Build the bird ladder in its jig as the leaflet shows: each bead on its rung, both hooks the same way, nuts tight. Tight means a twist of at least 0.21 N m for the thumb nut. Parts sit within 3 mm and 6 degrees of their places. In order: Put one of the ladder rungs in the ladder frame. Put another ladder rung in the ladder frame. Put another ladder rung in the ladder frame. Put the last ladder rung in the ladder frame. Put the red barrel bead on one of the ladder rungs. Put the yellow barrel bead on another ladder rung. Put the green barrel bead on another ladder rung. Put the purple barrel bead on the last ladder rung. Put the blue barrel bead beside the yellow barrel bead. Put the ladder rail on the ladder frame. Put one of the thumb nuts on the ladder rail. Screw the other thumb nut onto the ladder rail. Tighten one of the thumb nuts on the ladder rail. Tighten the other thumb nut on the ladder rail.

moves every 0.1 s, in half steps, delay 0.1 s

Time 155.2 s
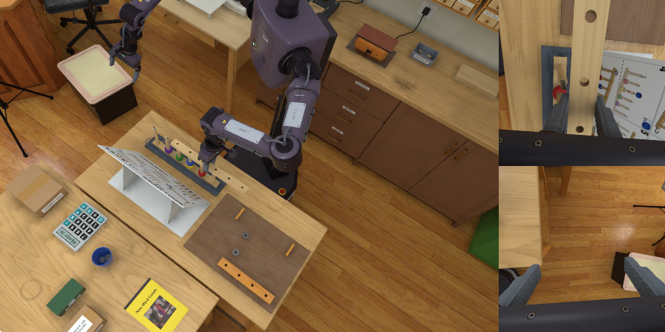C562 R390810519467594490417476551110e456724584 L484823419490598485444482419031e545730386

L425496573514500492500e398478549
L432496568514502492500e416496547
L440498562512502492500e428506548
L450498552510500494500e440504544
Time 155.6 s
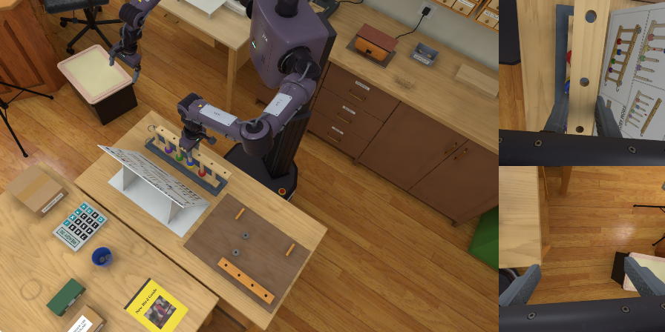C562 R390809520467594490417476551110e456724584 L469823434497600495442494418031e525728396

L461500541508500496500e453498538
Re496502490 L471506529506500498500e463494535
L481518519504500498500e471504527
L492522510e481512517
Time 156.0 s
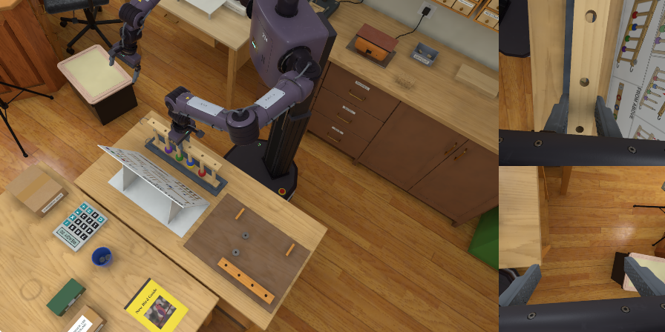C562 R390810520467594490417476551110e456724584 L461826442500600499443499418031e517728403

L498520504
L502514500
L504504500
hold
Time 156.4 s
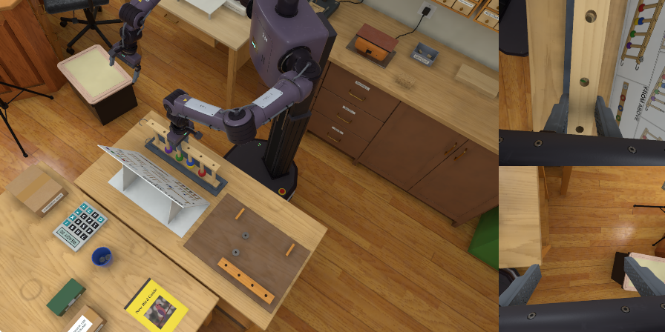C562 R390810520467594490417476551110e456724584 L460829442500600500443500418031e516729404

hold
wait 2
L504498496
hold
L504498496
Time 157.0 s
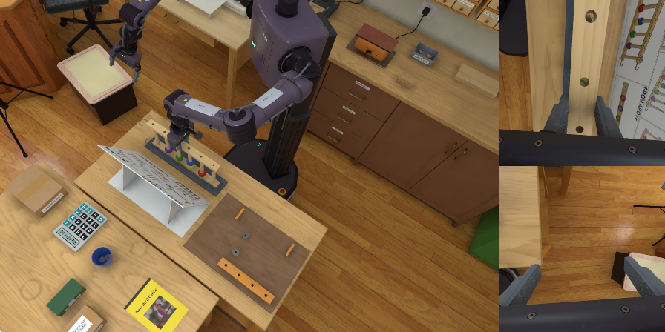C562 R390809520467594490417476551110e456724584 L461829442500600500443500418031e517729404

L504498498
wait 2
L504500500
L504502500
L502506500
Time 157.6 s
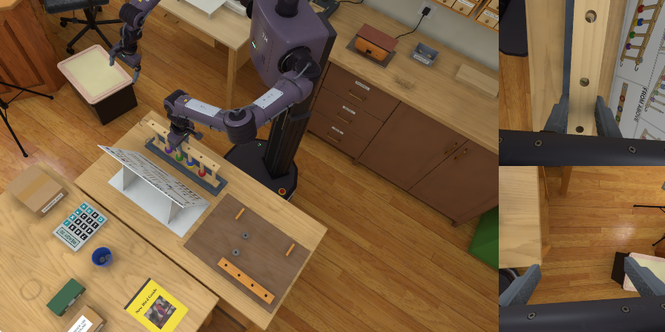C562 R390809520467594490417476551110e456724584 L461829442500600500443500418031e517729404

L502508500
L504508500
L504506500
hold
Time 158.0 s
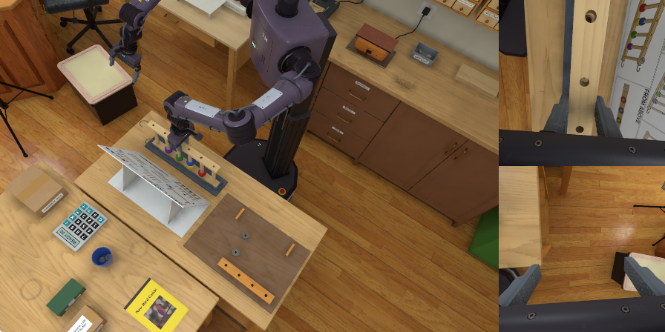C562 R390810520467594490417476551110e456724584 L461831442500600500443500418031e516730404

L502500498
hold
hold
L504504500
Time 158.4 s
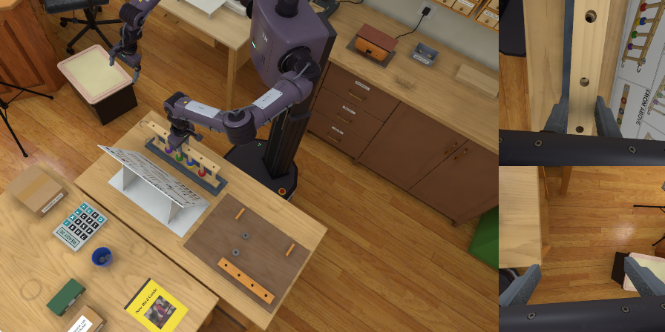C562 R390809520467594490417476551110e456724584 L461832442500600500442500418031e516731404

L504508500
L504510500
L502510500
L502510500
